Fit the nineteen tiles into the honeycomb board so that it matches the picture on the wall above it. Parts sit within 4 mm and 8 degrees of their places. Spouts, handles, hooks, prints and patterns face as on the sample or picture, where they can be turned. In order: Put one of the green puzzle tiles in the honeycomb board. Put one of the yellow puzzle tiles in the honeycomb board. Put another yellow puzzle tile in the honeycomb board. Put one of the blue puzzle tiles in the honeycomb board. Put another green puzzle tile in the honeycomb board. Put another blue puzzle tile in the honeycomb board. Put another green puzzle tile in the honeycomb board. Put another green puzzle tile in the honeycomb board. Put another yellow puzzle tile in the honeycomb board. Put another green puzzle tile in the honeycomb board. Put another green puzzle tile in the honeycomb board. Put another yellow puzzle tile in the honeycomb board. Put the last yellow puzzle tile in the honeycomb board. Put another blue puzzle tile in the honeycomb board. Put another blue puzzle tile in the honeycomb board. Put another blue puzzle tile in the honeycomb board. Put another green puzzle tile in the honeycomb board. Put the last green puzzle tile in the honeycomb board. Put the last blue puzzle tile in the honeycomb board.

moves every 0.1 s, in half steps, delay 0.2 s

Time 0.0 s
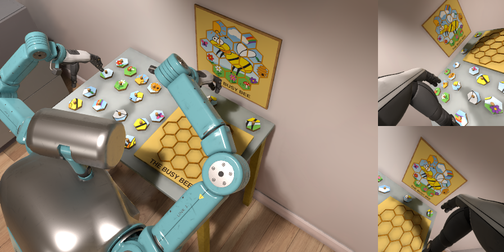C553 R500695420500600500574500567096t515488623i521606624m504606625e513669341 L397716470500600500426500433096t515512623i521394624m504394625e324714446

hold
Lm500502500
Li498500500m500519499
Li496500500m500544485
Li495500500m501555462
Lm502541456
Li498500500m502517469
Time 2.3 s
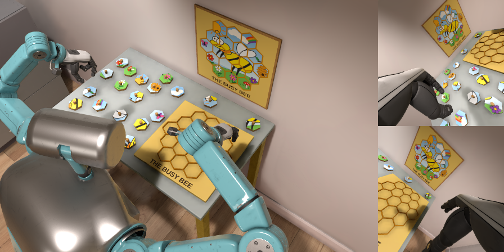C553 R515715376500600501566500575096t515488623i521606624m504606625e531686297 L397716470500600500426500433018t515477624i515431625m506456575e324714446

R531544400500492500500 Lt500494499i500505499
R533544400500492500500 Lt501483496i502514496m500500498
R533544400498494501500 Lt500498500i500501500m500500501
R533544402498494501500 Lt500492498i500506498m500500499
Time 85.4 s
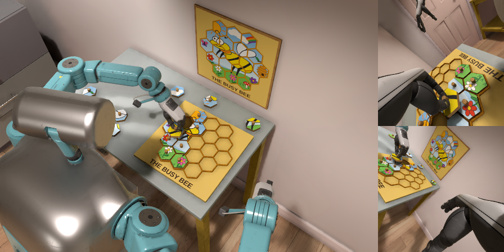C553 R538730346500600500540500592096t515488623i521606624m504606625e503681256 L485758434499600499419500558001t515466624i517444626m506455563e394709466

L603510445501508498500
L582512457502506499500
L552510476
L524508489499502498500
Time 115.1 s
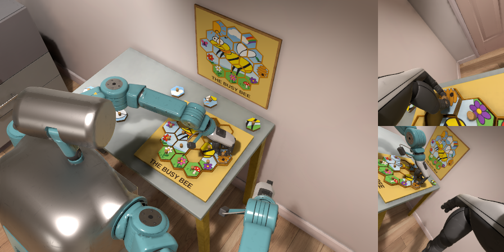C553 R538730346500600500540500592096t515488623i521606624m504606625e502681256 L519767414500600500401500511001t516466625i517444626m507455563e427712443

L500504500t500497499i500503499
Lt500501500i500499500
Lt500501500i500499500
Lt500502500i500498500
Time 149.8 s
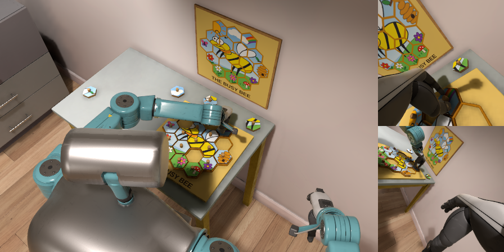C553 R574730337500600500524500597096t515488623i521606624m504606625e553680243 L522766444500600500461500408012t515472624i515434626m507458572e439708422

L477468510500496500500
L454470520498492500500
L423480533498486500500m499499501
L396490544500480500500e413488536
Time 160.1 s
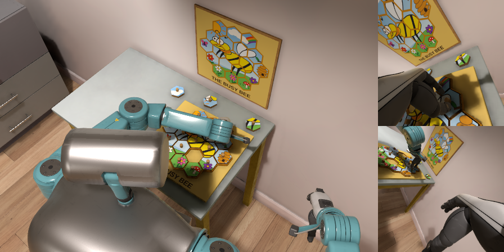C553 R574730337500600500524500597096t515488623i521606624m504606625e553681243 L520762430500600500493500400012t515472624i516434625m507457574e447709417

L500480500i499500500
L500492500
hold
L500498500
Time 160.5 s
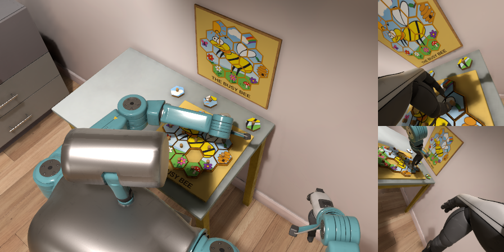C553 R574730337500600500524500597096t515488623i521606624m504606625e553681243 L520759430500600500493500400012t515472624i515434625m507457574e446707417

hold
hold
hold
B505500495
B517500483
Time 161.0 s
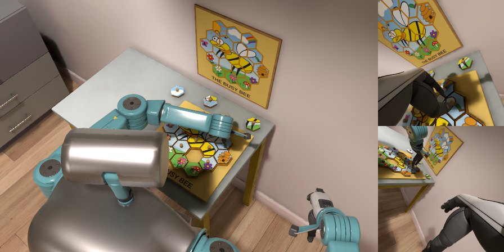C553 R574730337500600500524500597096t515488623i521606624m504606625e553681243 L520758430500600500493500400012t515472624i515434625m507457574e446707417

B532499468
B543497457
B545497456
B538498463
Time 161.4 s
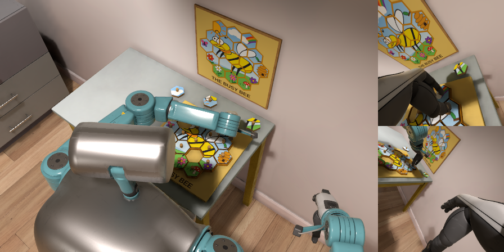C553 R583730336500600500533500594096t515488623i521606624m504606625e554681244 L538759433500600500485500401012t515473624i515434625m507457574e463707426

B523499477
hold
hold
hold
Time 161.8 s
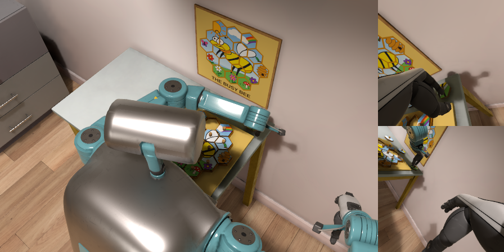C553 R591730335500600500540500592096t515488623i521606624m504606625e556681245 L554759435500600500477500403012t515473624i515434625m507457574e479707434

hold
hold
hold
L493500506
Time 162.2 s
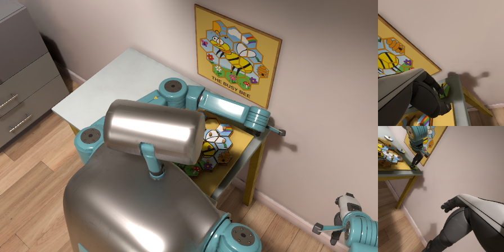C553 R591730334500600500540500592096t515488623i521606624m504606625e555681245 L553759434500600500478500403012t515473624i515434625m507457574e478707433

L486500518500498500500
L466500542500494500500
L445500566500490500500
L428502589500486500500e428498556
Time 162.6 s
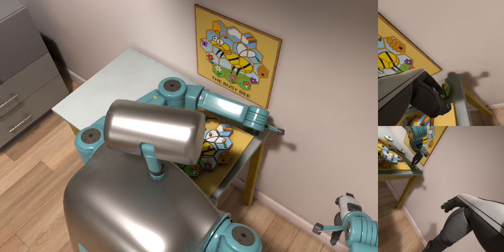C553 R591730334500600500540500592096t515488623i521606624m504606625e555681245 L549758438500600501479501402012t515473624i515434625m507457574e474707437

L419502600498486501500e418494559
L412500606498486501500e413494554
L412500608500484500500e413498546
L414504607500484500500e414500535
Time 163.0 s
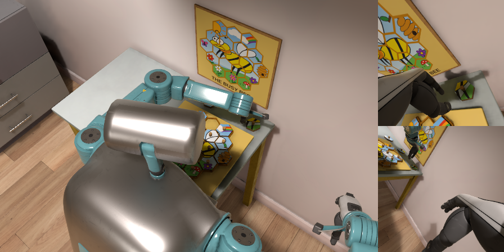C553 R590730334500600500540500592096t515488623i521606624m504606625e555681245 L535759455500600500488500401012t515473624i515434625m507457574e458706449

L415512603500486500500e418502528
L424518590500488500500e433504520
L440524572501490502500e452508513
L464522545501492502500
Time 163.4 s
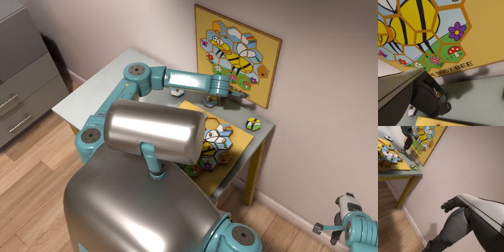C553 R591730334500600500540500592096t515488623i521606624m504606625e555680245 L517760478501600500499500400012t515473624i515434625m507457574e441707455

L483516521
L494510508
hold
hold
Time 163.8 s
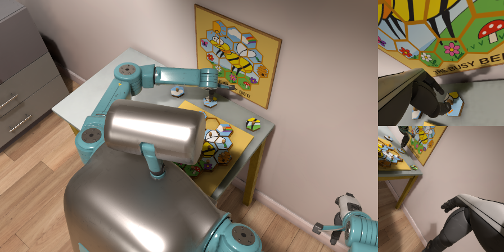C553 R591730334500600500540500592096t515488623i521606624m504606625e555681245 L510764486500600500503500400012t515473624i515434625m507457574e438708456

hold
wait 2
L499500498
hold
hold
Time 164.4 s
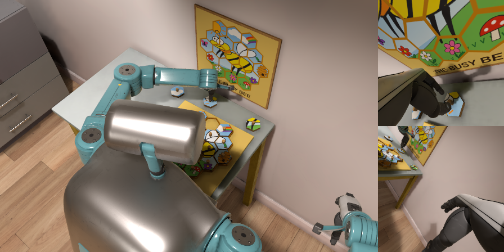C553 R591730334500600500540500592096t515488623i521606624m504606625e555681245 L510765486500600500503500400012t515473624i515434625m507457574e438708456

hold
L500510500
L498520501t500498500i500503500
L498526501t500497499
L498526501t500498500
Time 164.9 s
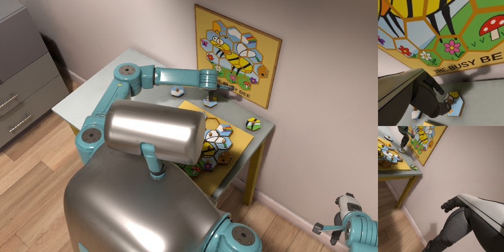C553 R591730334500600500540500592096t515488623i521606624m504606625e555681245 L510767486500600500503500400012t515472624i515434625m507457574e438709455

L500522500t500498500i500503499
L500516500t500494499i501506498m500500498
Lt500497500i501504500m499500500
Lt500497501i500502501
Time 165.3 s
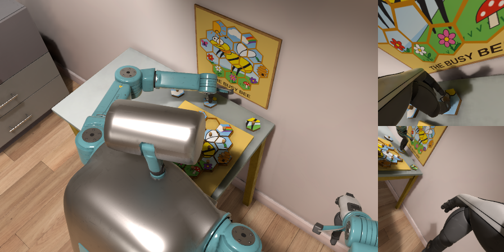C553 R591730334500600500540500592096t515488623i521606624m504606625e555681245 L510771486500600500503500400006t515469624i516439625m507457574e438712455

L500500500i500501501
Lt500497500i500503500
Lt500494500i499500500
Lt500498500i500501500
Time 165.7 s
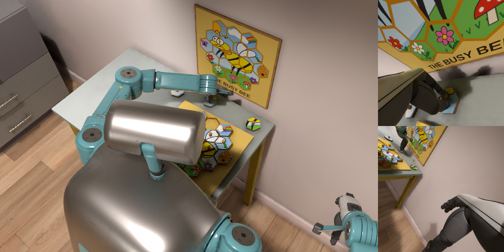C553 R591730334500600500540500592096t515488623i521606624m504606625e555681245 L510771486500600500503500400002t515466625i516441626m506457574e438712455

Lt501495498i501505498
Lt501492497i502510497m501500497
Lt501490496i502511496
L499500498m500500497
L500490500m500500497
L500478500t501490497i501509497m500500497
L500462500502502499500m500500497
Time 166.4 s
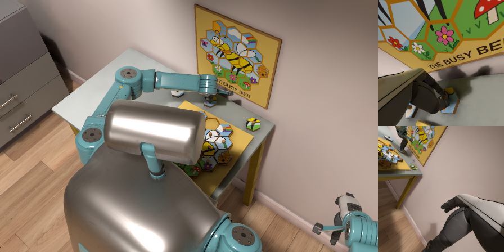C553 R591730334500600500540500592096t515488623i521606624m504606625e555681245 L510771486500600500503500400000t515464624i516442625m506457571e438712455

L497452497502508499500e487472505
L492450492500524500500m500500497e465468509
L485456483498544501500e442474509
L479472475498566501500e422484508
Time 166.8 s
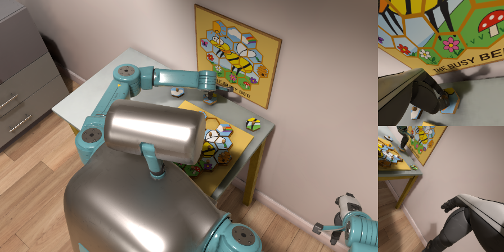C553 R591730334500600500540500592096t515488623i521606624m504606625e555681245 L509762485500600501495501400000t515464624i516442625m506456567e434707456

L473484470500580500500m500500497e408488503
L471496466500588500500e404494496
L471498466499590498500e409494491
L471500466498590499500m500499499
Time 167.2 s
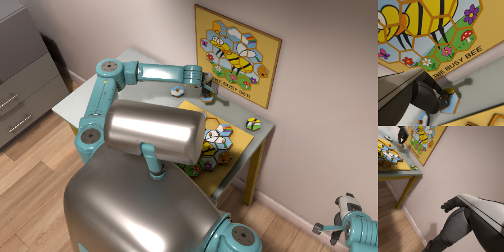C553 R591730334500600500540500592096t515488623i521606624m504606625e555681245 L504758479500600501444500417000t515464624i516442625m507456564e416704457

L471502466498590501500
L471500466500590500500
L471500466500590500500
L471502466498590501500
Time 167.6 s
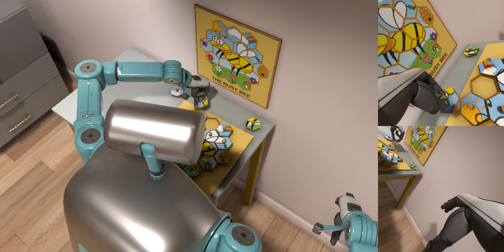C553 R591730334500600500540500592096t515488623i521606624m504606625e555681245 L497758472500600501405500469001t515464624i516442625m507455563e403703455

L473502468498590501500
L471502466498592501500
L471500466498592501500e524508506
L471504466498590501500e533506508
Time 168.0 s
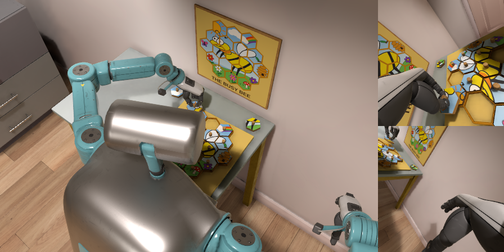C553 R591730334500600500540500592096t515488623i521606624m504606625e555681245 L491758465500600501406500533001t515464624i516442625m507455563e401705454

L472506466498588501500e537506509
L475510469499578502500
L481510476501562502500
L488510487500540500500
